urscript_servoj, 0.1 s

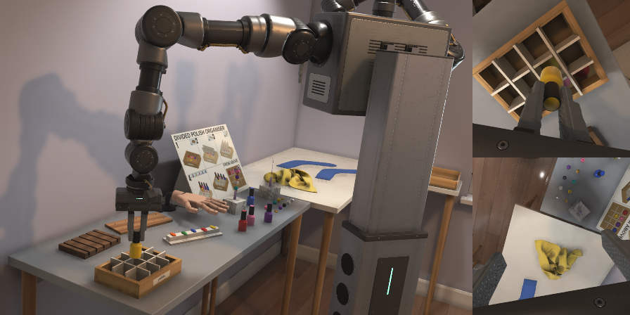R joints 136 2 -137 100 -39 38 -158, 516 -82 507, 0 0 -100, 26 97 0, 110. L joints 21 93 -125 92 14 1 83, -5 675 124, -1 0 -100, 10 99 0, 17. Torso joints 899. Base. Camera -1186 908 628, 90 -37 -23, -35 -93 10
servoj([2.3668, 0.0296, -2.3846, 1.7463, -0.6756, 0.6677, -2.7619]) # right
rq_move(0) # right
servoj([0.3650, 1.6279, -2.1854, 1.6081, 0.2428, 0.0143, 1.4405]) # left
rq_move(215) # left
set_torso([0.899])
set_base([0.000, 0.000, 0.0000])

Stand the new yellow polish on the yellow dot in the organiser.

servoj([2.3660, 0.0273, -2.3845, 1.7434, -0.6759, 0.6693, -2.7620]) # right
servoj([0.3431, 1.5529, -2.2040, 1.5393, 0.2835, 0.0114, 1.4860]) # left
rq_move(254) # left
set_base([0.000, 0.000, -0.0002])
